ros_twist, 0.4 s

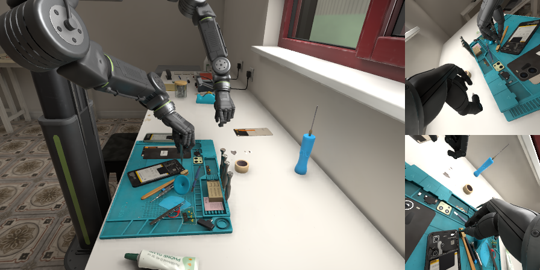R 308 -211 830, -5 -10 -99, 97 -24 -2, 1, tips 13 30 105, 19 40 105, 6 47 106, -8 35 52, -18 33 47. L 434 -70 845, -6 0 -100, -13 99 1, 14, tips 14 -21 91, 14 -59 92, 5 -37 63, -8 -33 55, -18 -33 50. Base. Camera 324 -808 1180, 6 89 -45, 100 -6 2

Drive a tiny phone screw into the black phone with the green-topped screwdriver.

right_twist: {linear: {x: -0.005, y: 0.001, z: 0.000}, angular: {x: -0.01, y: 0.00, z: 1.07}}
right_gripper: {position: 0.000}
right_thumb: {thumb_x: 0.000, thumb_y: 0.000, thumb_z: 0.000}
right_index: {index_x: 0.000, index_y: 0.000, index_z: 0.000}
right_middle: {middle_x: 0.000, middle_y: 0.000, middle_z: 0.000}
right_ring: {ring_x: 0.000, ring_y: 0.000, ring_z: 0.000}
right_little: {little_x: 0.000, little_y: 0.000, little_z: 0.000}
left_twist: {linear: {x: 0.000, y: 0.000, z: 0.000}, angular: {x: 0.00, y: 0.00, z: 0.00}}
left_gripper: {position: 0.014}
left_thumb: {thumb_x: 0.000, thumb_y: 0.000, thumb_z: 0.000}
left_index: {index_x: 0.000, index_y: 0.000, index_z: 0.000}
left_middle: {middle_x: 0.000, middle_y: 0.000, middle_z: 0.000}
left_ring: {ring_x: 0.000, ring_y: 0.000, ring_z: 0.000}
left_little: {little_x: 0.000, little_y: 0.000, little_z: 0.000}
cmd_vel: {linear: {x: 0.000, y: 0.000}, angular: {z: 0.000}}
